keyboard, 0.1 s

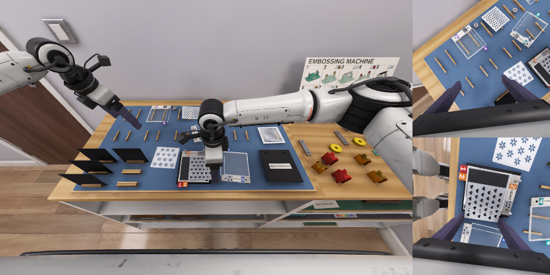R 31 476 254, 7 100 1, -2 -1 100, 99. L -314 369 398, 13 97 22, 87 0 -50, 120. Base. Head 0 50. Camera 1357, 0 77 64, 100 0 0

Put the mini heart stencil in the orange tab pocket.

R> z13
